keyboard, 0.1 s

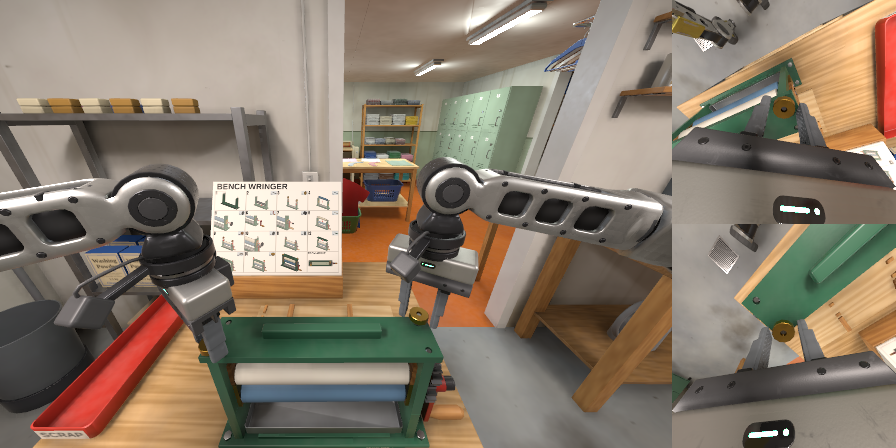R 134 280 268, 0 100 0, -87 0 49, 37. L -176 279 216, 0 100 0, -79 0 62, 37. Base. Head -13 25. Camera 537, 0 42 91, 100 0 0

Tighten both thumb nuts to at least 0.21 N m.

R> q13 L> q12
